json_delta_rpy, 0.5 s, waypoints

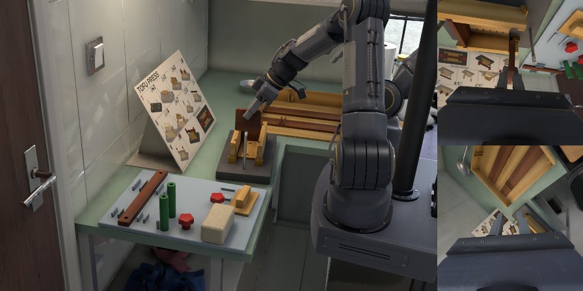R 251 -433 1114, 50 -16 -85, -68 54 -50, 29. L 428 -138 991, 54 14 -83, -24 97 1, 9. Base. Camera 2 1231 1598, 32 -84 -45, -93 -37 3

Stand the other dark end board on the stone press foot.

{"right": {"position": {"x": 0.3, "y": 0.0, "z": 0.0}}, "left": {"position": {"x": -0.7, "y": -1.6, "z": -45.8}, "rotation": {"roll": -0.4, "pitch": 0.3, "yaw": -1.5}, "grip": 0.08}, "base": {"forward": -0.1, "left": 0.1, "turn_left": 0.0}}
